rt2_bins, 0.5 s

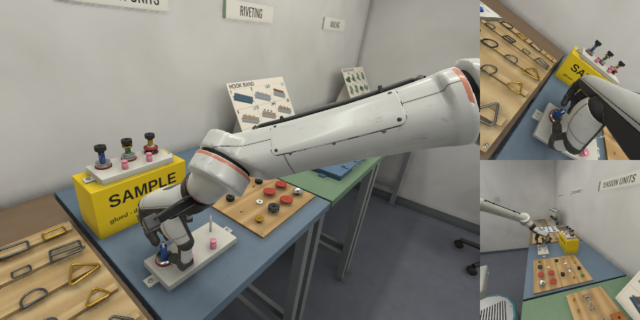R 672 42 23, 4 0 -100, 96 -29 4, 27, tips 23 33 156, 23 100 156, 8 62 103, -14 57 90, -31 57 81. Camera 369 363 441, 37 -83 -42, -90 -43 5

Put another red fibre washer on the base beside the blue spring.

0 128 127 144 128 128 128 205 127 129 127 128 128 128 128 128 129 128 128 130 129 127 130
